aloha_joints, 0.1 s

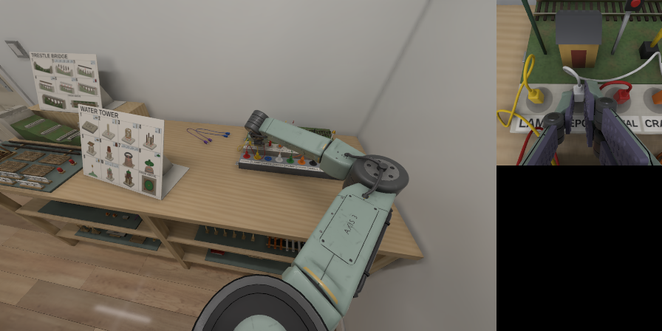R joints 42 97 -91 98 -120 66 65, 911 59 72, 67 -1 -74, -1 -100 0, 11. Torso joints 619. Base. Camera 236 13 534, 73 11 -68, 15 -99 0
[0.739, 1.700, -1.590, 1.705, -2.090, 1.156, 1.126, 0.09, 0.619, 0.000, 0.000, 0.000]

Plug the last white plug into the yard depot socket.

[0.675, 1.699, -1.582, 1.561, -1.903, 1.227, 0.989, 0.00, 0.618, 0.000, 0.000, 0.000]
